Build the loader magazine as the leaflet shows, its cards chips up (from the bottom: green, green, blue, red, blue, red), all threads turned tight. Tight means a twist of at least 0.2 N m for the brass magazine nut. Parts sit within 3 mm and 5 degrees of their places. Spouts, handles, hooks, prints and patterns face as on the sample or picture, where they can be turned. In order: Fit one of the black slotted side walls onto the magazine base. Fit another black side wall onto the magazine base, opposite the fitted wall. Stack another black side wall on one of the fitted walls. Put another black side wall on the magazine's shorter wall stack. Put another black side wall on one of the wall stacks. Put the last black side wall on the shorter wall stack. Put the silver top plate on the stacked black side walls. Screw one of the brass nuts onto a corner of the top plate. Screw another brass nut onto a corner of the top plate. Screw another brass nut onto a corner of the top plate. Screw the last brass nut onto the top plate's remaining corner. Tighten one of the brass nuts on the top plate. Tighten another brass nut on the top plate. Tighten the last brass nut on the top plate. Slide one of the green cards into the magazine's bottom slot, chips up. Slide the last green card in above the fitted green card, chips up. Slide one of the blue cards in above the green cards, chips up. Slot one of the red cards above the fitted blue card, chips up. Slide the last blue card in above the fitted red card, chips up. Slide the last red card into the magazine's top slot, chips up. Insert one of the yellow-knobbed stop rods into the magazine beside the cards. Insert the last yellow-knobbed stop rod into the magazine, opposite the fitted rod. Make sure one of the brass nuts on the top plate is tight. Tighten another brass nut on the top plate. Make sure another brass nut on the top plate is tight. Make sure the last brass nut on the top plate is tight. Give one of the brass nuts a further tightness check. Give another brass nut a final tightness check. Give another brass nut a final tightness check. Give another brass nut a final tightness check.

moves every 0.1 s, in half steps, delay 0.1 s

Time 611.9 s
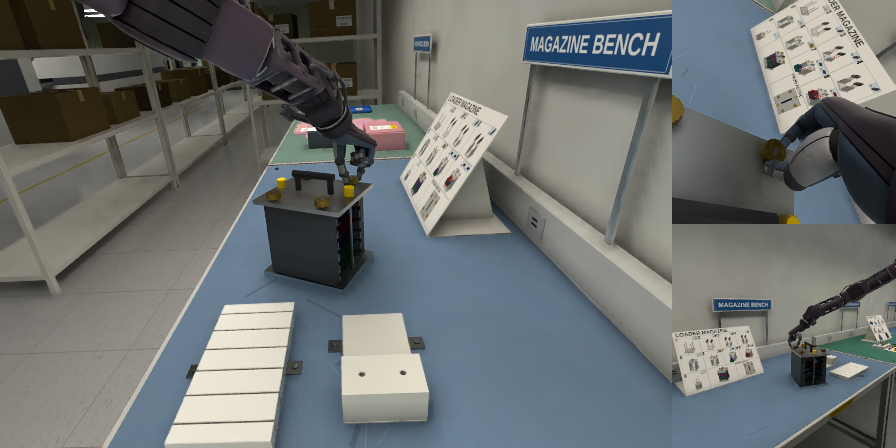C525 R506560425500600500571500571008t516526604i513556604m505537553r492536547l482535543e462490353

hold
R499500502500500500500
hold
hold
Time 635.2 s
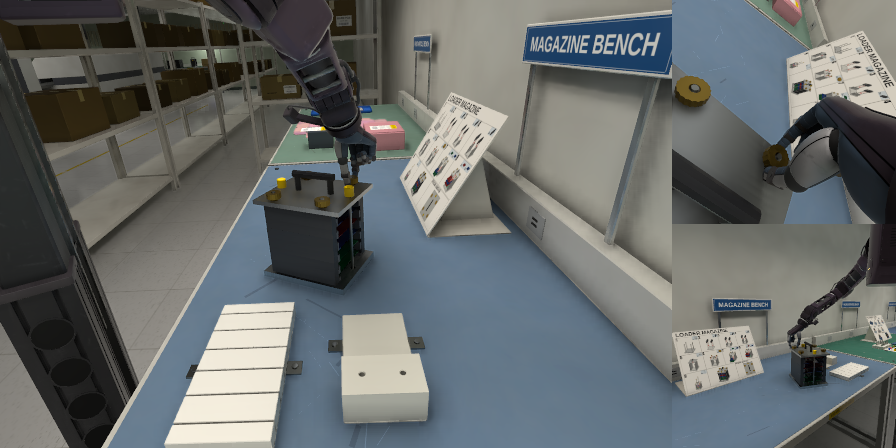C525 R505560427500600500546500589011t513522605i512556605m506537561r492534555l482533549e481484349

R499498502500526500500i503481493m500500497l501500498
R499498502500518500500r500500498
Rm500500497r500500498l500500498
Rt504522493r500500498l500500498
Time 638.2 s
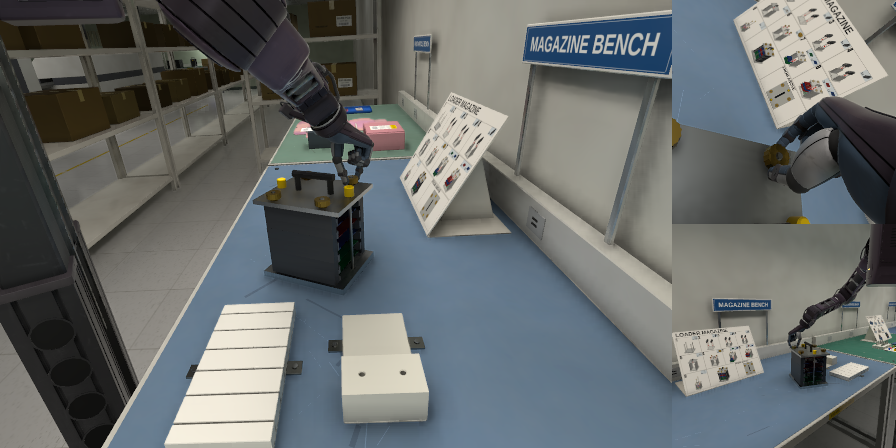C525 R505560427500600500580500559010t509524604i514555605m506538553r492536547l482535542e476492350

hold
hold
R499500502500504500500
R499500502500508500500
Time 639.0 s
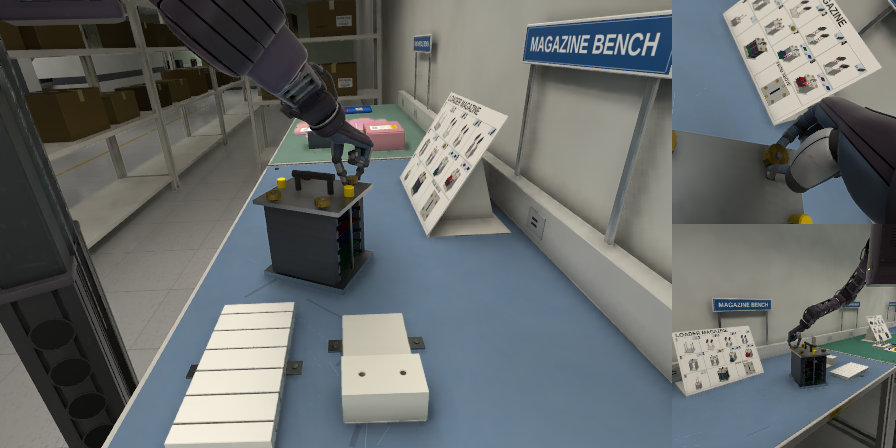C525 R505560426500600500584500554010t511523604i514555605m506538553r492536547l482535542e475493350

hold
hold
R497498503500504500500i507466482
R499498502500506500500
R499500502500508500500
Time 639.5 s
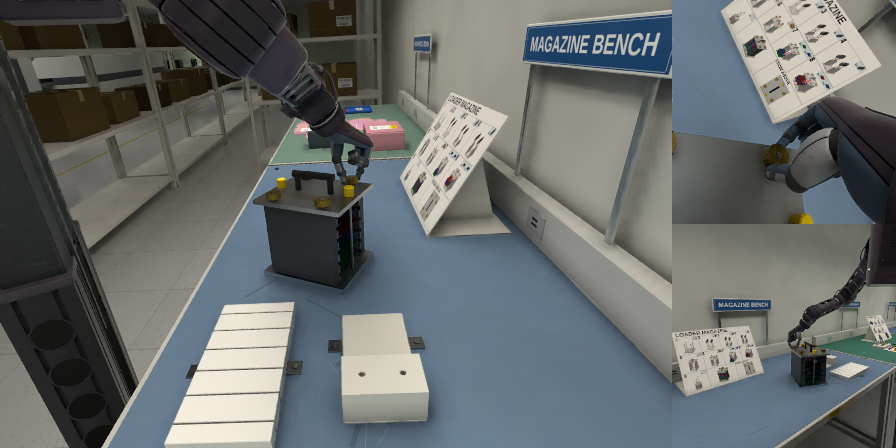C525 R505560427500600499585500553010t512523604i513555605m506538553r492536547l482535542e475494351

R499500502
R499500502500506500500
hold
hold
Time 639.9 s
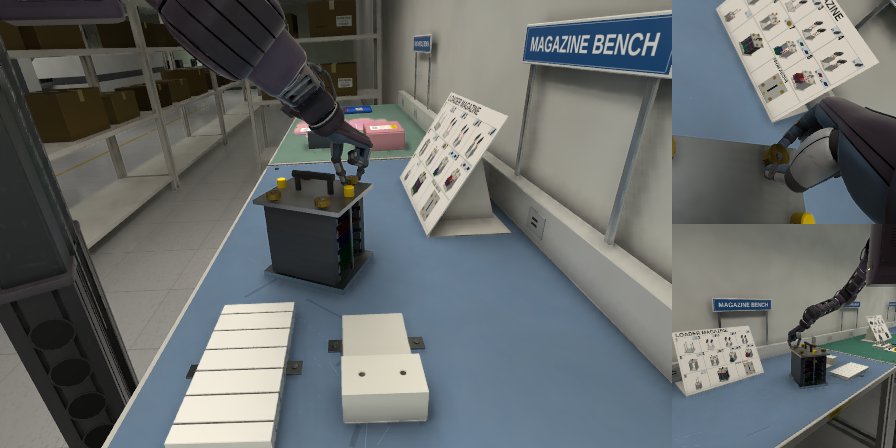C525 R505560427500600500586500551010t513523604i513555605m506538553r492536547l482535542e475494351

R499498502500492500500t510531487i505474489
R499498502500482500500t504511497i501490497
R499500502500476500500t500499500i500501500
R499500502500476500500t499497500i500503500
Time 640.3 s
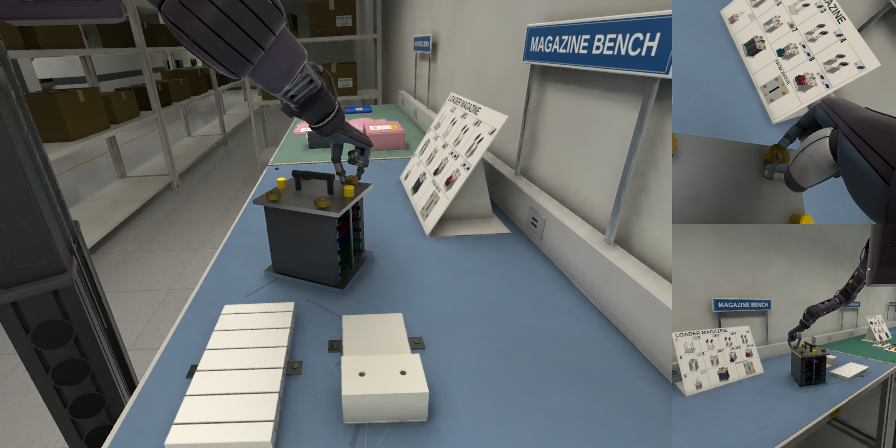C525 R505560427500600500582500557011t513522605i512556605m506538553r492536547l482535542e476492350

R499500502500484500500t499496500i500505500
Rt500492499i500508500m500499504r500500501l500499503
Rt500495499i500505500m500498506r500499505
Rt500498500i500501500m499499507l501498505
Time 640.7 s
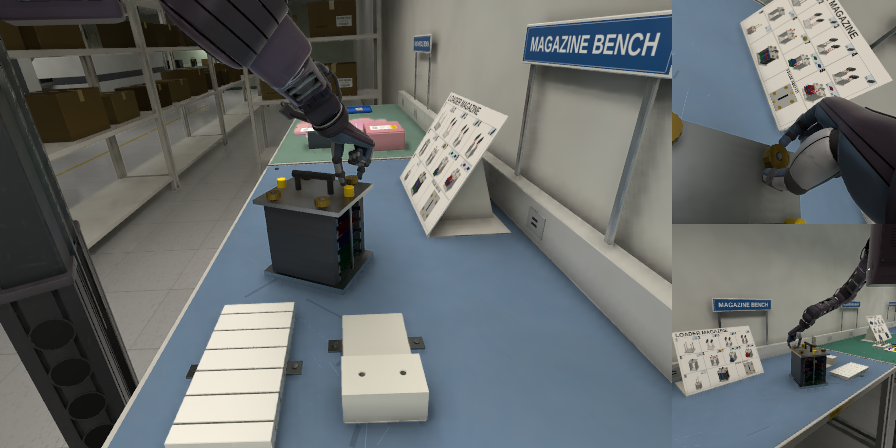C525 R505560427500600500577500564021t513516604i512563605m506537555r492535548l482535544e476491349

Rt500501500m499500505r500499502l500499502
R499488502t500505500i500496500m500501503r500499504l501499504
R499472502t500501500i500500501m500500502r500500502l500500501
R495448493500494500500i500501500m500500502r500500502l500500501
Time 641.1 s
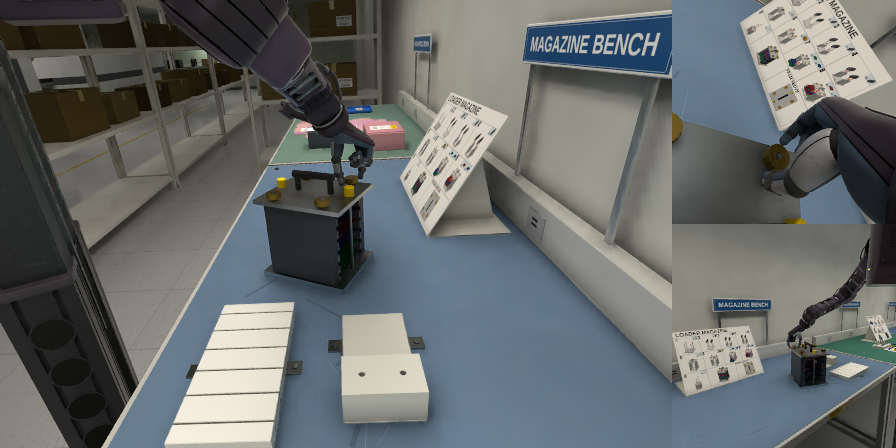C525 R505558427500600500577500564018t513517604i512561605m505536561r492534553l482533548e476490349

R487428481500486500500i500501500r500500502l500500501
R473430454500476500500
R458454423500470500500
R449486399500464500500l500500501
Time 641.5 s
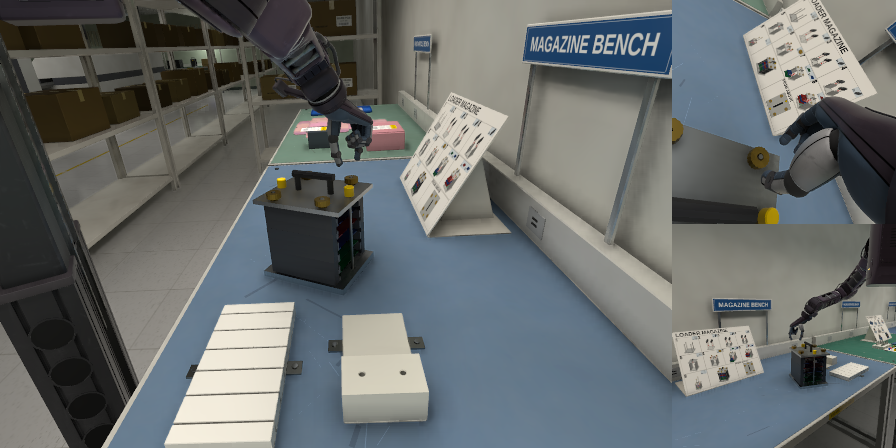C525 R502547421500600500570500572020t513516604i512563605m505536563r492534555l482533549e476479339

R444510393500462500500
R453532410500466500500
R468556442500474500500
R485566471499482502500
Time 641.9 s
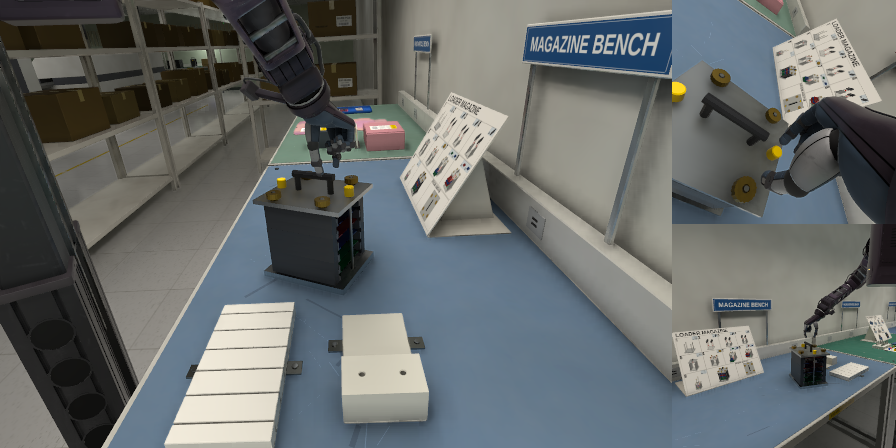C525 R493549402500600500552500586020t513516604i512563605m505536563r492534556l482533550e469468328

R494560492
R498540499
hold
R499504502
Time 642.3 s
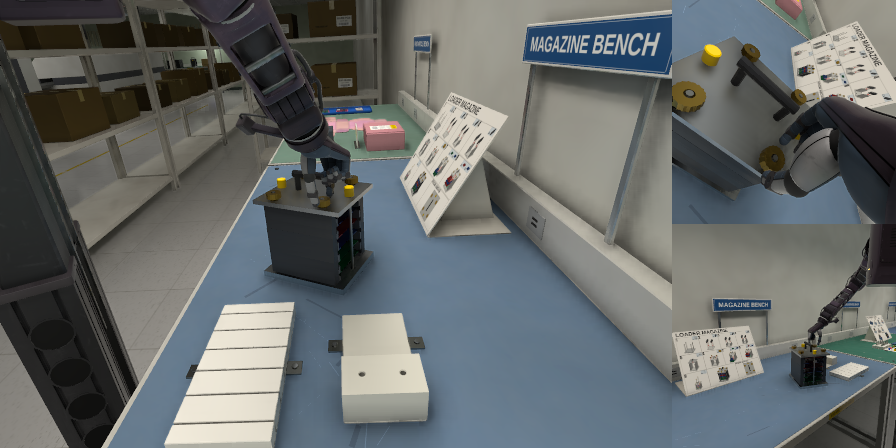C525 R492559400500600500547500588020t513516604i512563605m505536563r492534556l482533550e469473329

hold
hold
hold
hold
R499500502501500498500t500505500i500495500
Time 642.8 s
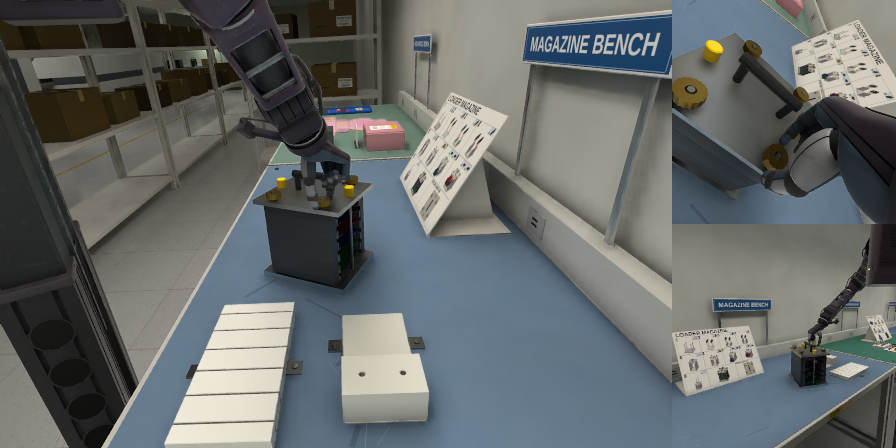C525 R492559400500600500547500588020t513516604i512563605m505536563r492534556l482533550e469473329

R497500503
Ri500494500
Rt500504500i500494500
Rt500499500i500494500
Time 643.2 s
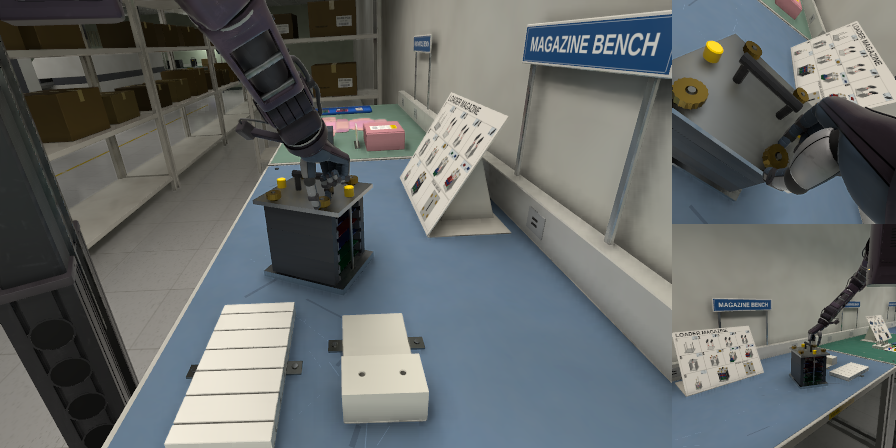C525 R491559400500600500547500588013t512520604i513557606m505536563r492534556l482533550e469473329

R499500502500502500500t500502499i500496499
R499500502500510500500t501511497i502489496m500500498r500500498l500500499
R499500502500520500500t502520495i503483494m500500497l501500498e494506498
R499498502500526500500t502521494i503481493r500500497
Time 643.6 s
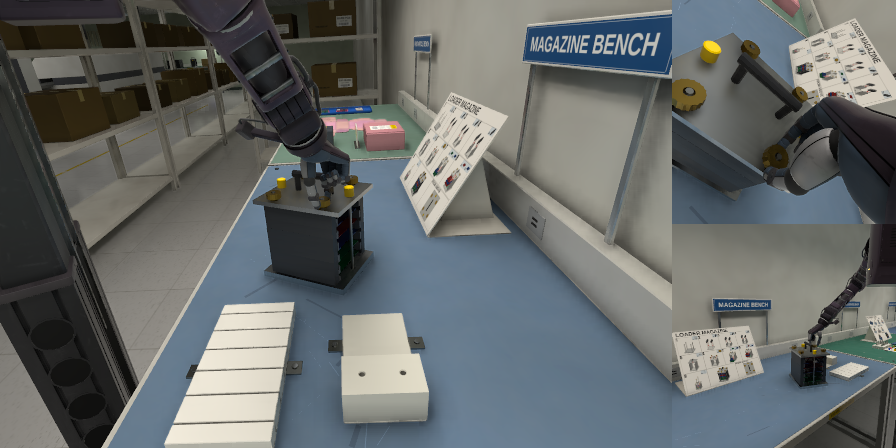C525 R492560400500600500552500586011t512521604i513555605m505536561r492534554l482533549e468474329

R499498502498524499500t503521494i503481493m500500497l501500498
R499498502498516499500m500500497r500500498l500500498
Rt505520494i503480493r500500498l500500498
Rm500500497r500500498l500500498
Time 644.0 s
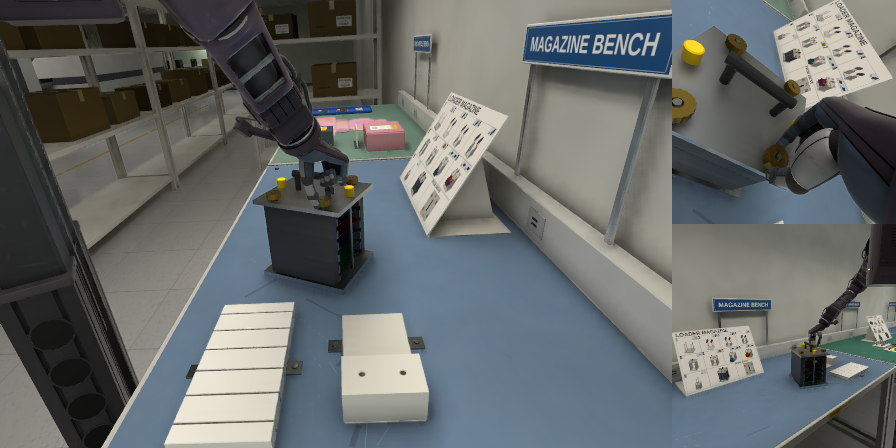C525 R491560400501600500561500579011t510522604i514555605m505536558r492534552l482533547e467475329

hold
Rt506520494m500500497r500500498l500500498
Rt508530487i504472486r500500498
Rt509536482i506466481m500501498l500501498
R499498502500504500500t509538481i507464480r499501498
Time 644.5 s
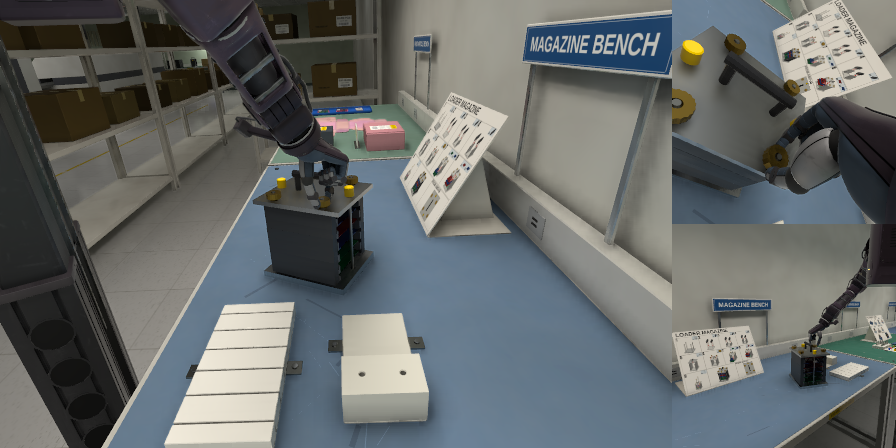C525 R492560400501600500561500579010t510522604i514554605m505536554r492534549l482533544e467475329

R499498502500510500500m500501499
R499498502500514500500l500501499
R500500500500516500500
R500500500500514500500
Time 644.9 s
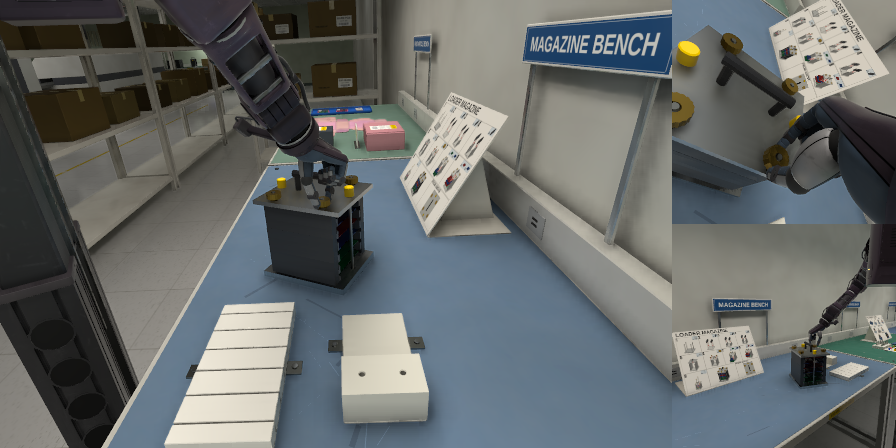C525 R491559400501600500566500575010t509523604i513555605m505538553r491534548l482535543e467476329

Rt511537481r500501499
hold
hold
R500498500500506500500t513537481r500501500
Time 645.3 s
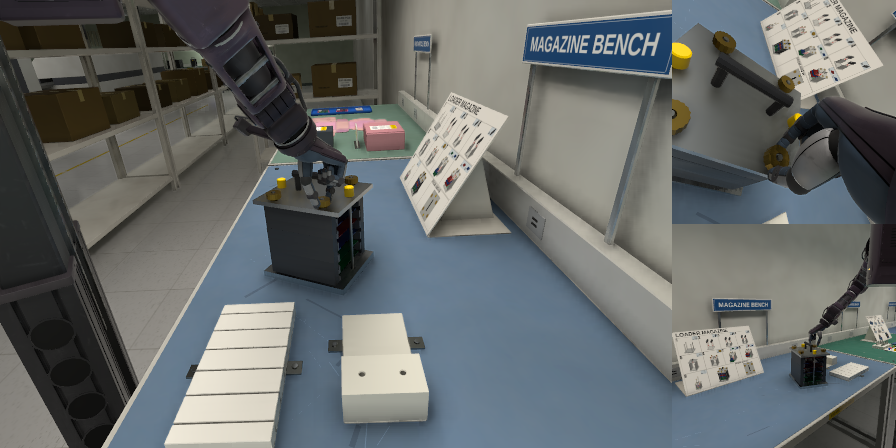C525 R491560400501600500569499572010t508523604i513555605m505538553r491535547l482535543e466477329

R500498500500512500500
R500500500500516500500
R500500500500516500500
hold
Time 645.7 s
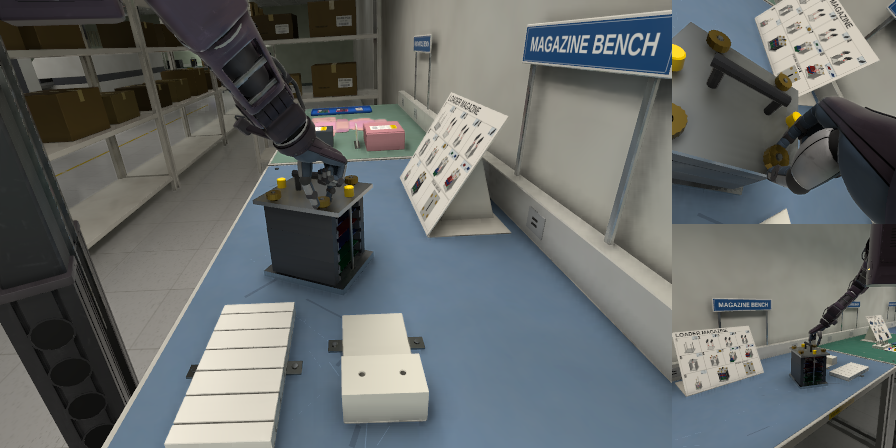C525 R491560400500600501574499568010t509523604i513555605m505538553r492536547l482535543e466478329

hold
Rt513538480i508465480
hold
hold
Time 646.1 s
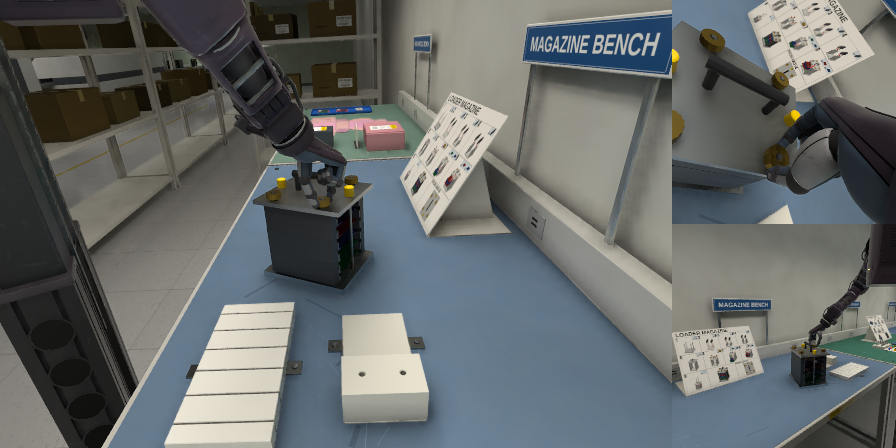C525 R491560400501600501575499566010t510523604i513555605m505538553r492536547l482535543e466478329

R499498502498504499500
R499498502498508499500
R497500503500508500500
R494500508502508501500
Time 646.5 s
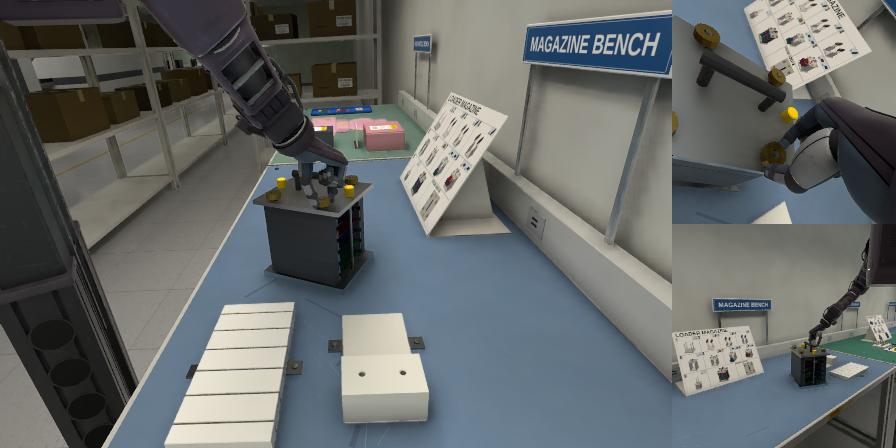C525 R492560399501600500578499563009t513524604i513554605m505538553r492536547l482535543e466478329

hold
R494498510
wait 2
R497498503500500500500
hold
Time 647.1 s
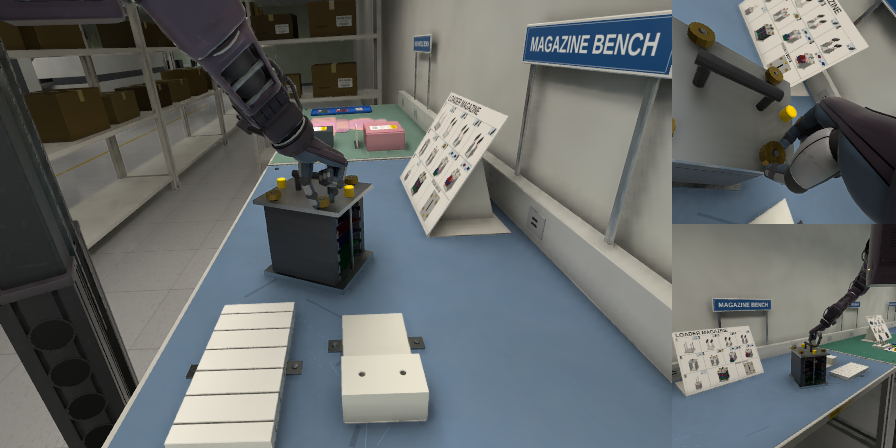C525 R492560399501600500579499561009t513524604i513554605m505538553r492536547l482535543e465479329

hold
Rt508536481i508466481
R499500502500500500500
hold
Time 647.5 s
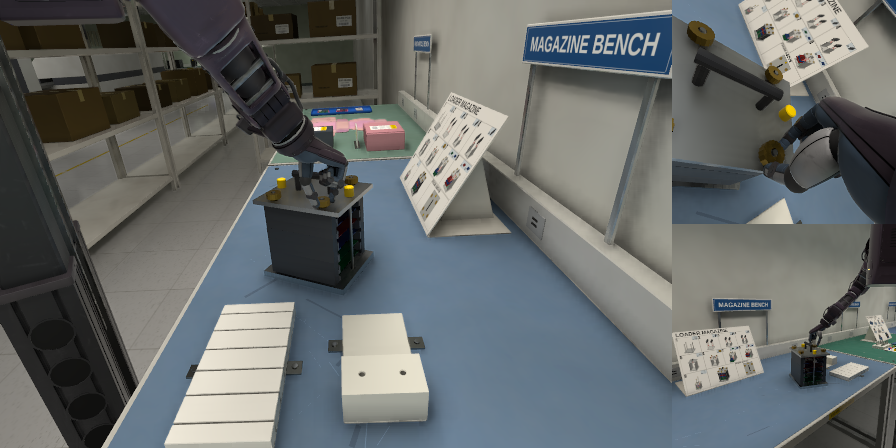C525 R492560399501600499579499562009t514524604i513554605m505538553r492536547l482535543e465478329

hold
hold
Rt502529484i506473483
Rt503525485i504481487
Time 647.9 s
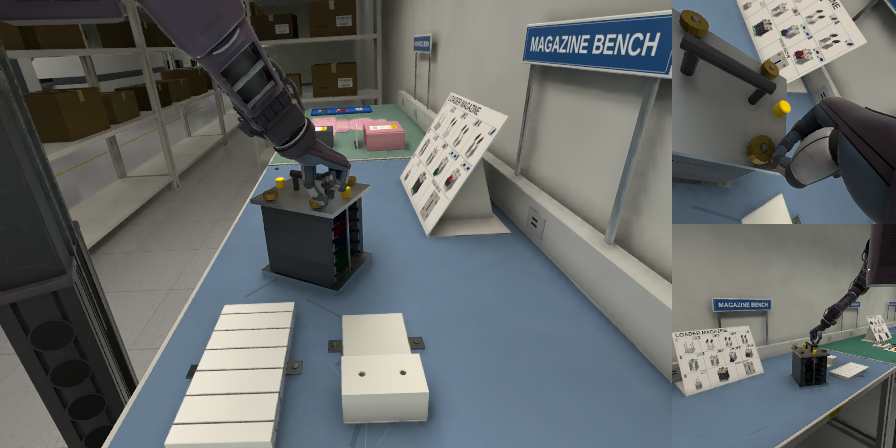C525 R493560397501600499579500561000t513535601i515538600m505538553r492536547l482535543e465478329

Ri505481487
Rt506523485i505481486
Rt507515490i505485489
Rt505505497i503496498m500500502r500500501l500500501
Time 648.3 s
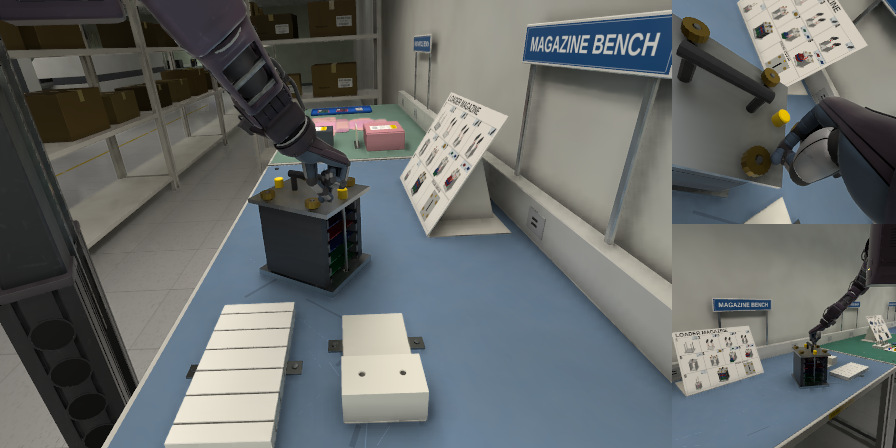C525 R493560398502600499579499561000t508545596i516533597m505538553r492536547l482535543e466478329

Rt502485505i499516506m500500504r500499503l501498505
Rt502472507i498530509m500498507r500498507l500498504
R493500505t502472507i499531509m500499507r500499504l500499505
Ri499523505
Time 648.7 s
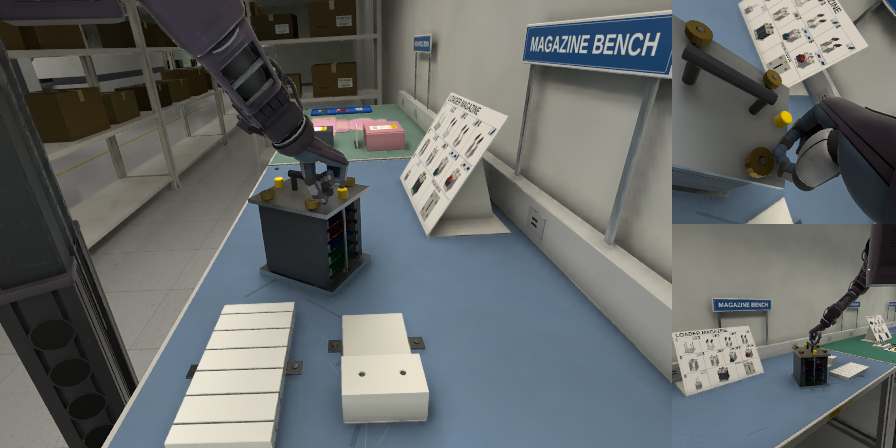C525 R492559399501600499579499561008t508525602i515557606m505536560r492534552l482533547e465478329

Rt501487502m500501503r500500502l501500503
Rt504494501i499501500
Rt505498501m500500501
Rt503501500i499499500r500500501
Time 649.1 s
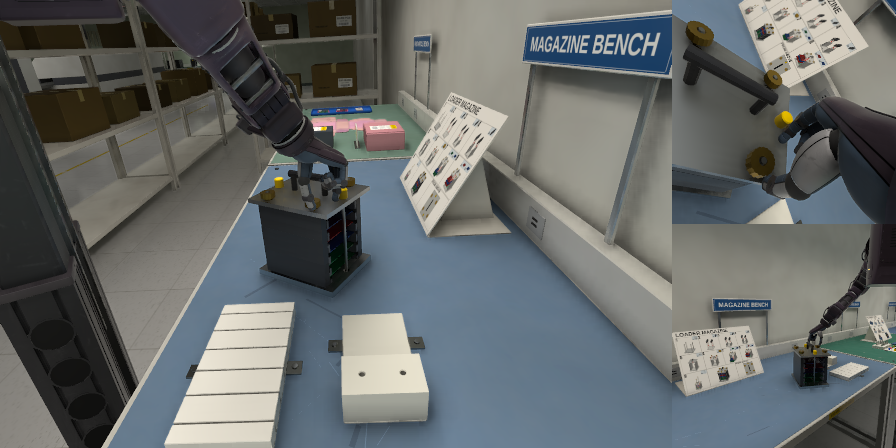C525 R492559399501600499579499562025t511512604i514564606m505537562r492534554l482533550e465478329

Rt501503500
Rt501504500
Rt501505500i499499499
Rt501505500
Rt502506500
R499496504t502505500
R498480506502500501500
R495460512502496501500
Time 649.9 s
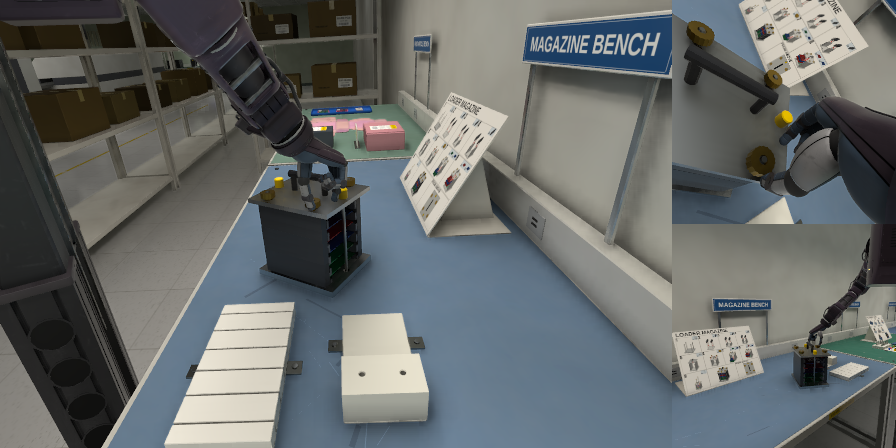C525 R492559398501600499579500562021t512515605i513562605m505537563r492534555l482533550e465477329

R492434528502484501500
R487420547500468500500t501501499
R480420570500452500500t499498500
R477432593500442500500
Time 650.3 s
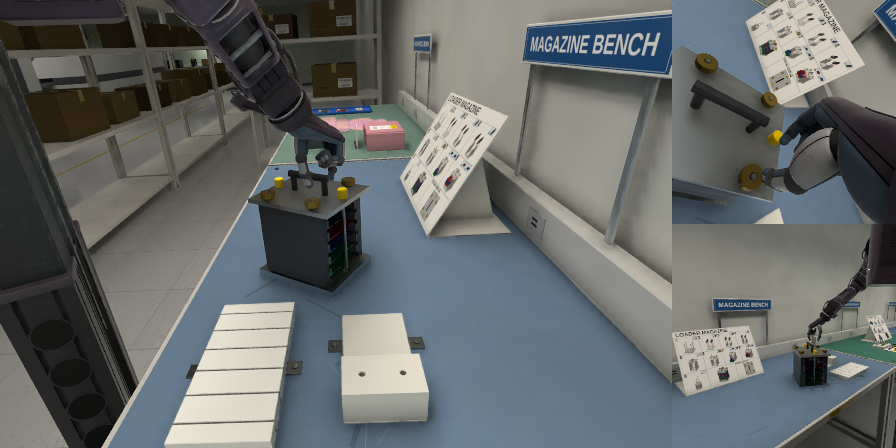C525 R490547404501600500570499571018t513519604i513562605m505537563r492534555l482533550e468472328

R471460612499436502500
R469490620499434502500t500499500
R470530616500434500500
R474558606502436501500
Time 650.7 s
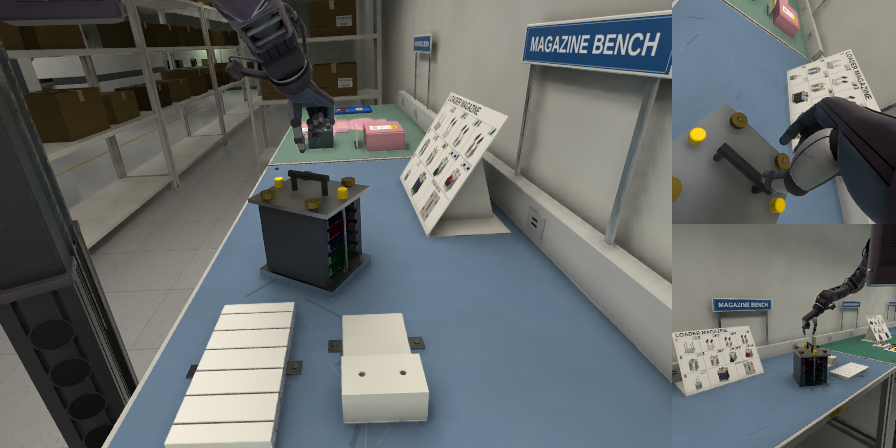C525 R485541424500600500536500593020t513516605i513562605m505537563r492534555l482533550e476481340

R479574581502446501500
R485574555500460500500
R491564529501478498500
R495550512
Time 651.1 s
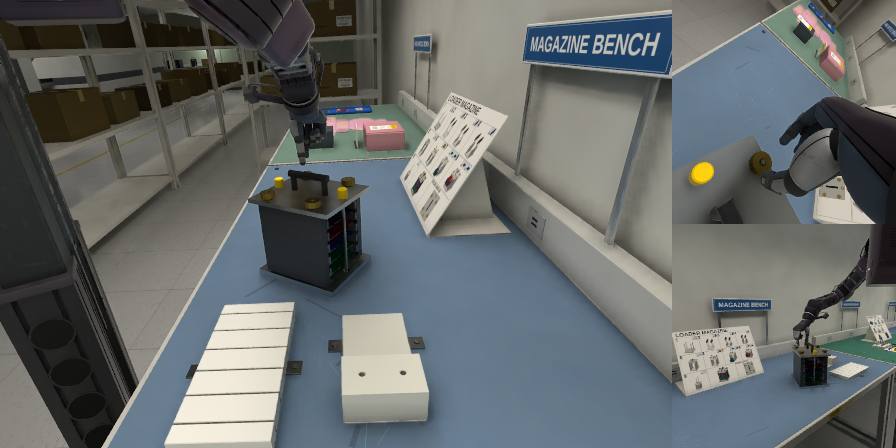C525 R482554439499600500504500600020t513516605i513562605m505537563r492534555l482533550e480490353

R497528500
hold
R499502502500500500500
hold
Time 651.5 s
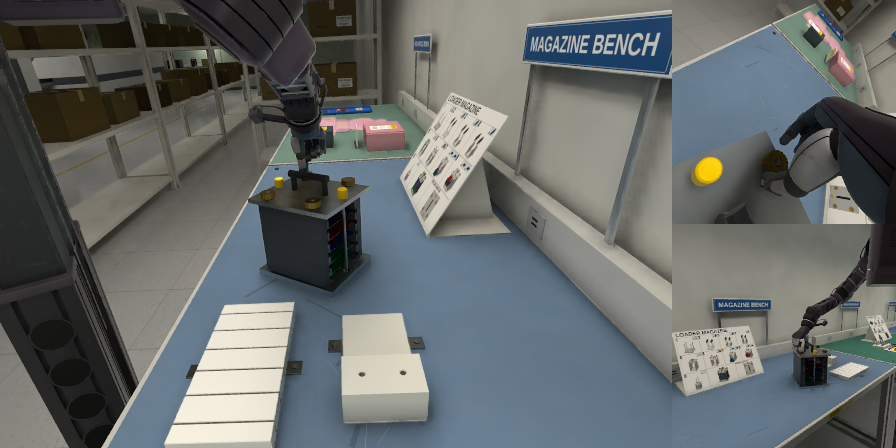C525 R481559439500600501502499600021t513515605i513562605m505537563r492534555l482533550e479491354

R497500503
R498500499i500496500e506492500
R502500494498500499500
R505498491t500501500i500496500
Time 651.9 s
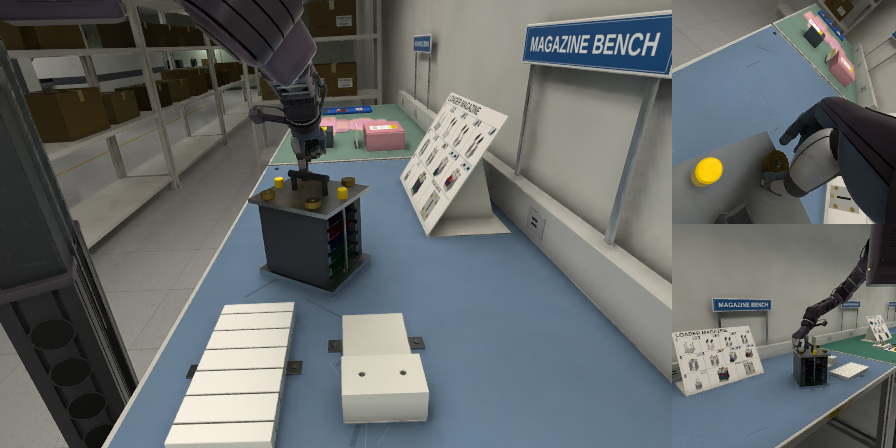C525 R481559439500600500502500600020t513515605i513561605m505537563r492534555l482533550e480490354

Ri500496500
Ri500496500
Ri500495500
R499500502500506500500t500503500i500498500
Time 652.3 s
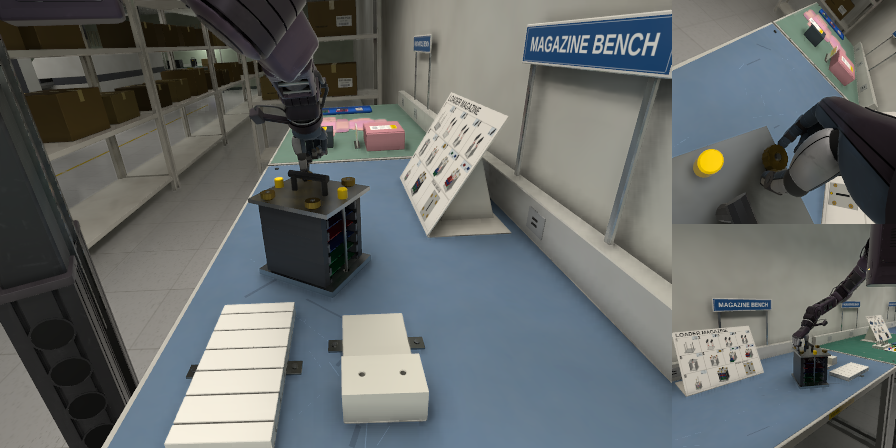C525 R482559438500600500502500600018t513516605i513557605m505536563r492534555l482533550e480490353

R499500502500514500500t500510499i501492498m500500498r500500499l500500499
R497502500500522500500t501517496i502485495m500500497r500500498l500500498
R498500499498526499500t501519494i503481493r500500498
R498500499498522499500m500500497r500500498l501500498
